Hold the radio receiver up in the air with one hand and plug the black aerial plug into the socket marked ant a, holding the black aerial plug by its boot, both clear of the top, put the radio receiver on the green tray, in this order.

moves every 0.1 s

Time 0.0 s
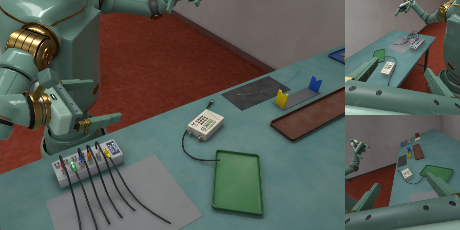C539 R463594379571531563561516422110e381629373 L509596522475538411416537540110e479624601

hold
R499499500 L499499500
Re502502499 Le503502499
R499498500e504504497 L499498500e506505499
Re506506496 Le509507498
Re507507495 Le510508498
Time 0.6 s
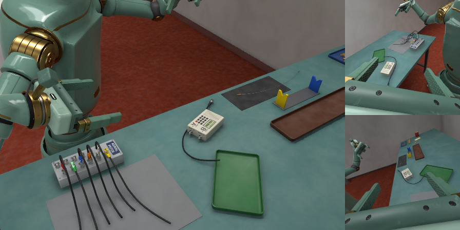C539 R463593379571531563561516422110e382630372 L509596521475538411416537540110e481626600

Re509509495 Le511510497
Re509509494 Le512511497
R500499500e509509494 Le513510497
Re510509495 L499499501e513510497
R500499500e509508495 Le512509497
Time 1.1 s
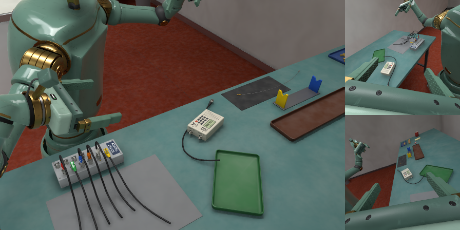C539 R463593380571532563561517422110e387635369 L509596522475538411416537540110e488631599

R500500500e508507496 L499500500e510508497
Re506506497 Le507506498
L500500500
hold
hold
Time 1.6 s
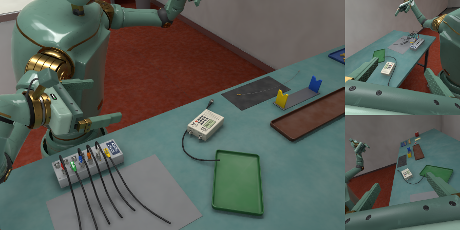C539 R463593380571531563561516423110e389637368 L509595522475538411416537540110e491633598

hold
hold
hold
L501505496505497506460
L504509492511493513460
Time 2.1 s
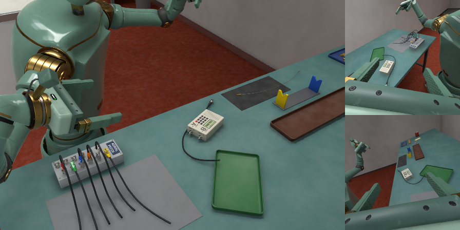C539 R463593380571531563561516423110e389637368 L509596521475540412414533539105e491633598

L506512489515489517460
L507514487517487519482
L507515487517485520500e508490490
L508515487517484520500
L508515487517483519500
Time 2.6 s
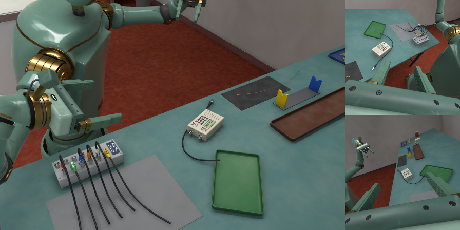C539 R463594380571531563561516423110e390637368 L514605514479559422402488517056e494627594

L507514487517482518500
L507514487517481517500
L508515487517481516500
L508515487516480515500
L508514488516478514500
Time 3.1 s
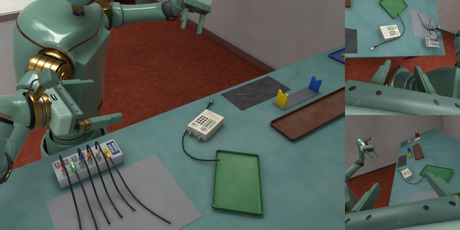C539 R463594380571531563561516423110e390637368 L517612507483574435410461480056e498621587

L508514488516477514500
L507514487515477513500
L508514487515476512500e506493480
L508513488515475511500
L508513488514475509500
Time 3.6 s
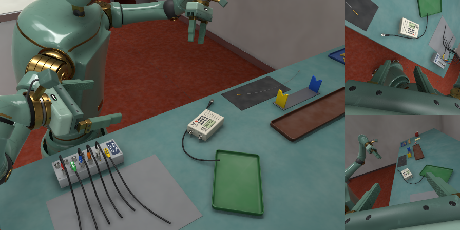C539 R463594380571531563561516422110e390637368 L522620500489588454443456430056e501616578

L507513488514475508500
L507513488514474507500
L508513488513473507500
L508513488513473505500
L508514488513473504500
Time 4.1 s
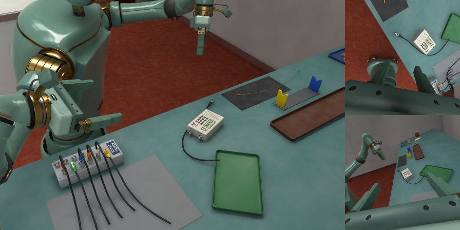C539 R463594380571531563561516422110e390637368 L526628494496596473488473404056e502610567

L508513488512472503500e500488478
L508513488511472502500e499485479
L508512488511472500500e498486477
L508512488511472499500e497487473
L508512488511471498500e495489472
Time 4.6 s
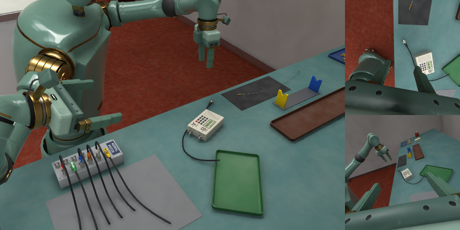C539 R463594380571531563561516423110e390637368 L531635487503600494539493408056e501604554

L507512488510471497500e494489472
L507512488510471496500
L508514489509472495500
L509519489509472493500e491500468
L509528490508473493500e491505469
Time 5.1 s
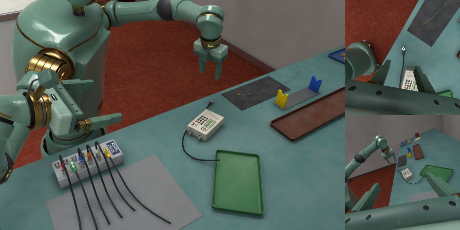C539 R463594380571531563561516422110e390637368 L535643481509598515580502440056e497601538

L507540494506480494500e496515480
L505550500504488496500
L504547503
L503536503500499499500
L500520502
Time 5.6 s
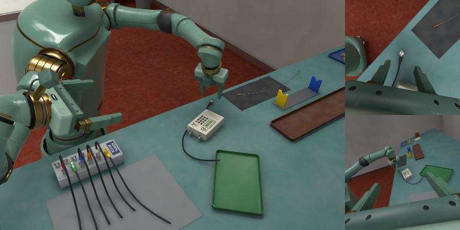C539 R463594380571531563561516423110e390637368 L538665481511597521588500453056e497611533

L499507501
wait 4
L500499501
hold
hold
hold
L499511505500499500474
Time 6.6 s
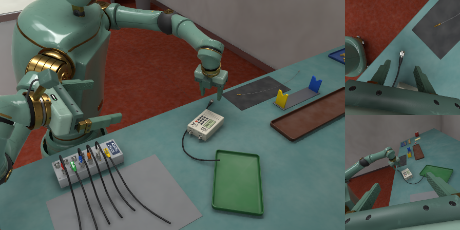C539 R463594380571531563561516423110e390637368 L538666481511597521588500453056e497613533

L499523508499498500500
L500527507499498500500
L500522503
L499513501
hold
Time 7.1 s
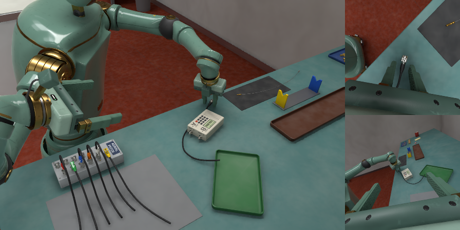C539 R463594379571531563561516423110e390637368 L537677483511597521589500455030e498620537

hold
L500499501500500500470
hold
hold
hold
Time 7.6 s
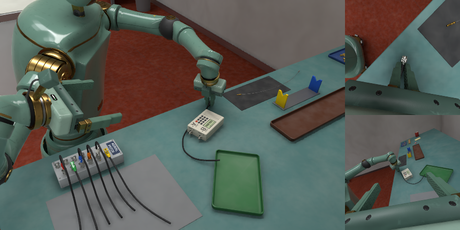C539 R463594380571531563561516423110e390637368 L538677484511597521589500455009e498620537

hold
hold
L499486499
L499471499
L498457498
R500498501 L497449498
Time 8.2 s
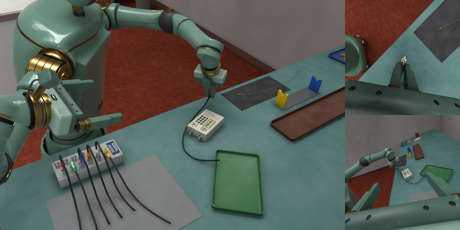C539 R463594380571531563561516423110e390637368 L537664483511597520589499455009e498613536

R508489505497500501500 L498444498
R517479510495499503500 L497443498499500501500
R528473517492498505500 L495444497496502501500
R535475520490497505500 L493445497492504501500
R541484523488496506500 L490445497487506501500e499477519
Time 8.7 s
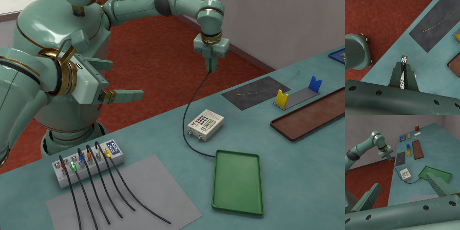C539 R476583387566544561563511423110e395619364 L535635481510599512587497452009e495595536

R544495525488496506500 L486447495482509501500e503485527
R544507526488496506500 L483450495478511501500
R543517525488496506500 L481453495475512500500
R541524523489496507500 L481458495474512499500
R540528522490495507500e529476508 L481461495473512498500
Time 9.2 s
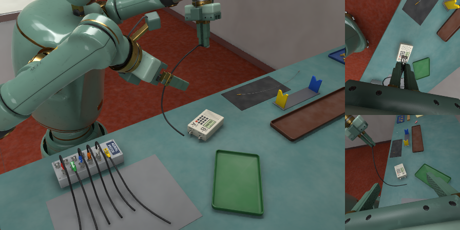C539 R499590399554565554568504427110e407596366 L526610479509595469576473441009e498592553

R539530521490495506500 L481463495473512497500
R539530522490495506500 L481464495473512496500
R539528522490495506500 L480464495473512495500
R539526522490495506500 L481465497474510495500
R535520519491495506500 L485470498478508495500
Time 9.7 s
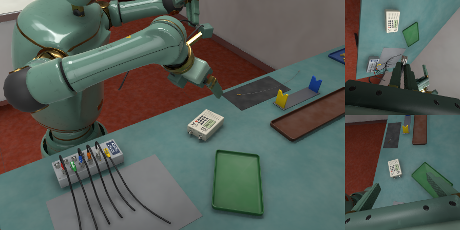C539 R520605411540579546575501434110e427584374 L516591477506570428561441448009e501604564

R528513516493496505500 L489477498483506496500
R516506509496498502500 L493487498490503498500
hold
hold
R499499500500500500500 L499500500
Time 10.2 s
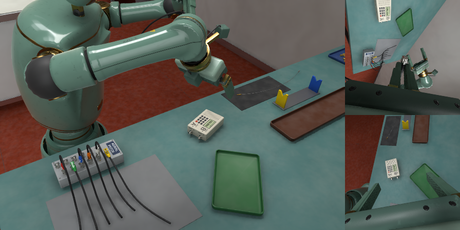C539 R526607414536583543577500436110e436580380 L514587476505560420557433453009e502609565

hold
hold
hold
hold
L499500499
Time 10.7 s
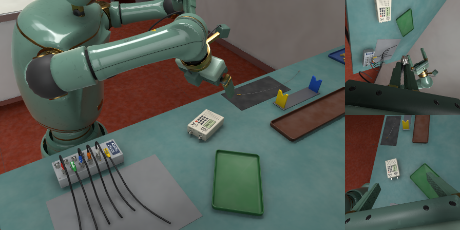C539 R526607414536583543577500436110e436580380 L514587476505560420558433453009e502609565

R498499499 L498500499
hold
hold
hold
L500499500
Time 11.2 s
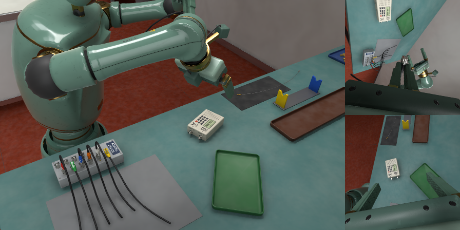C539 R526607414536583543577500436110e436580380 L514587476505560420558433453009e502609565

hold
L499499500
hold
hold
hold
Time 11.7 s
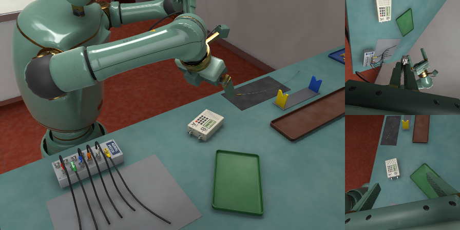C539 R526607414536583543577500436110e436580380 L514587476505560420558433453009e502609565

hold
hold
hold
hold
hold
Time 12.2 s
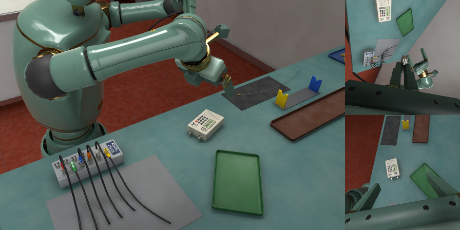C539 R526607414536583543577500436110e436580380 L514587476505560420558433453009e502609565

hold
hold
hold
hold
hold
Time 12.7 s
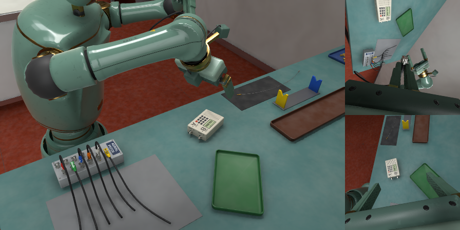C539 R526607414536583543577500436110e436580380 L514587476505560420558433453009e502609565

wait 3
R499499500
R498498497
R497497493499502499500
R495495489498503499500
R493494484498504499500
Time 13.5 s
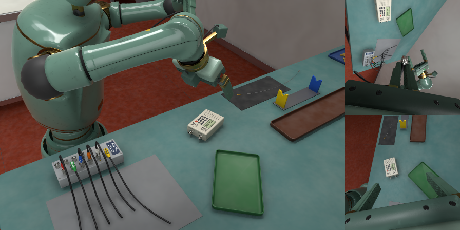C539 R524606410538583541575498434110e434580379 L514587476505560420558433453009e502609565

R491493480498504499500e487496497
R489492475498505499500e483494497
R487491472497506498500e480494496
R484490469497507498500e478497494
R481491466498508498500e476497494
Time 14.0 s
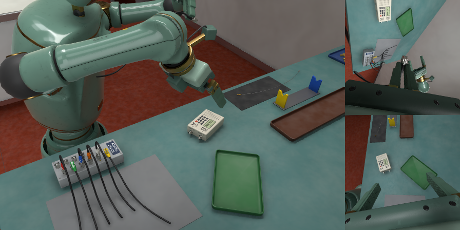C539 R519602398544583534569494427110e425578377 L514587476505560420558433453009e502609565

R478492463499509499500e473498494
R476493461499509499500e471500494
R473495461499509498500e470503493
R472499462500509498500e469506493
R470502463502510499500e470510493
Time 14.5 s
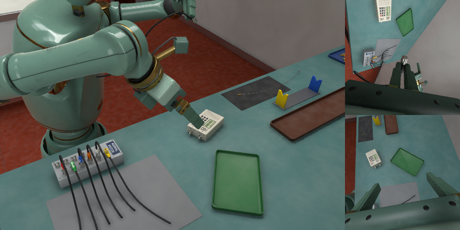C539 R506599377552582525555491417110e410579373 L514587476505560420558433453009e502609565

R470505465504509499500e471513493
R470510468504508499500e472516493
R472514472505507499500e474519493
R475518478506505499500e477522493
R479521483507504499500e481524493
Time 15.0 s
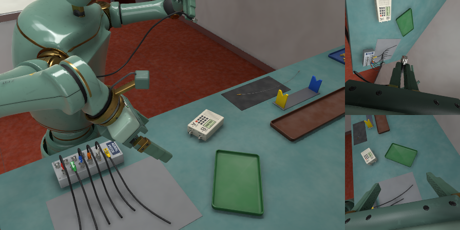C539 R491605361558578525543497410110e395589369 L514587476505560420558433453009e502609565

R484524489507502500500
R488526495508500500500
R494527502508498500500e495528494
R499526508507497500500e500529494
R504524514507495500500e507526494
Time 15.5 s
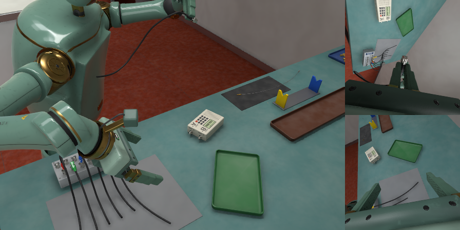C539 R486620359559572537544510411110e391604366 L514587476505560420558433453009e502609565

R508521519506493500500e510524495
R512518523504492500500e514522495
R514515525503492500500e517517496
R515511527502491500500
R515508528501491500500
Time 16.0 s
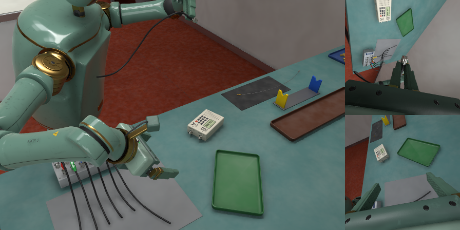C539 R493629372552569550557516419110e398614364 L514587476505560420558433453009e502609565

R514505527499491500500e520509498
R514503526498491501500e519500500 Le500502499
R513500526497492501500e519495499
R513497526495492500500e519494500
R511496524494492500500e518492500
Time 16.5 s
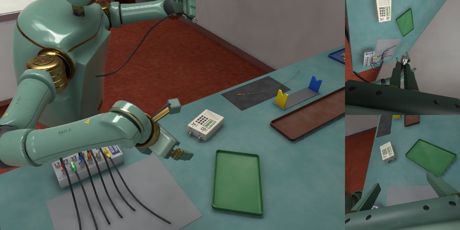C539 R501630385544572553568513427110e408615364 L514587476505560420558433453009e502609564

R508496520494493500500e515491501
R506495517494494500500e513490501
R505495515494495500500e511489501
R505495512494496501500e510488501
R504495509494496501500e509488501
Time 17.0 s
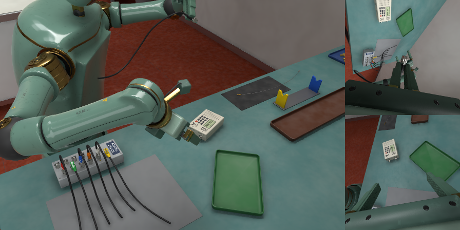C539 R504628393538578550574506433110e415609364 L514587476505560420558433453009e502609564

R502495507494497500500e506490501
R501495506495498500500e504490502 Le500500500
R501495505496498500500e503489503
R501496504496498500500
R500497503497499500500
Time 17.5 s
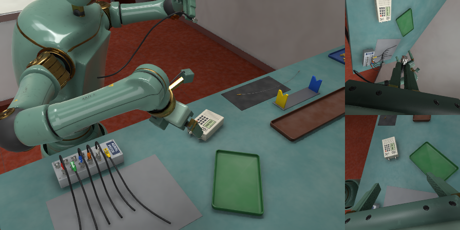C539 R505626395536582544577501436110e418604366 L514587476505560420558433453009e502609564

R499498502498499500500
hold
R500498500
hold
R499499500
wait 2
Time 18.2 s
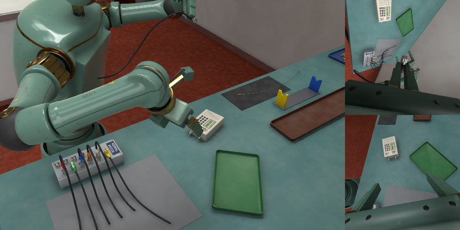C539 R505625395535583544577500437110e418604366 L514587476505560420558433453009e502609564

hold
R500500501
hold
hold
R499499501
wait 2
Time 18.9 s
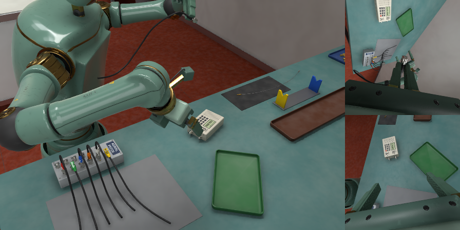C539 R505626396535583544578500437110e418604366 L514587476505560420558433453009e502609564

R503505510
R506512521
R509518533
R511521540e514499504
R513523544e517498504
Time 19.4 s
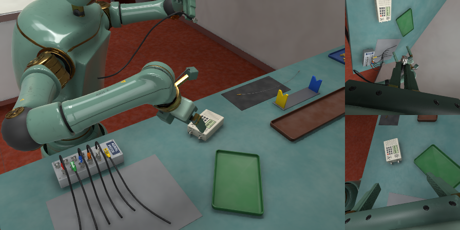C539 R509633408535583543577500437110e423604367 L514587476505560420558433453009e502609564

R513524544500500499500e520497506
R513525543
R513525542
R513530538
R513535532
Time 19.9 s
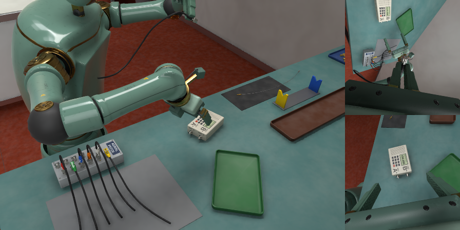C539 R517646430535583543577500437110e435604371 L514587476505560420558433453009e502609564

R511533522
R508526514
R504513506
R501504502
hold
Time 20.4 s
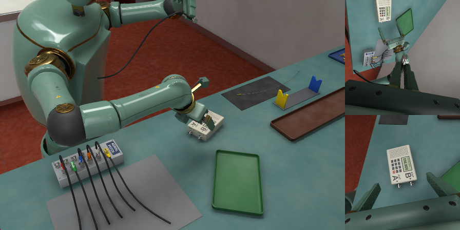C539 R521658436535583543577500437110e442607373 L514587476505560420558433453009e502609564

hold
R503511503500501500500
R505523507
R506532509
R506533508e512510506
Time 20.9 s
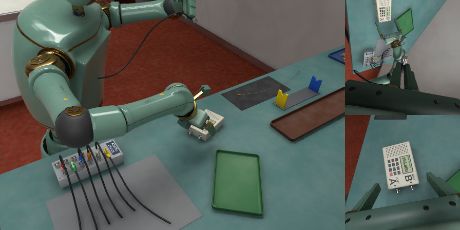C539 R524668439535583543577500436110e445610375 L514587476505560420558433453009e502609564

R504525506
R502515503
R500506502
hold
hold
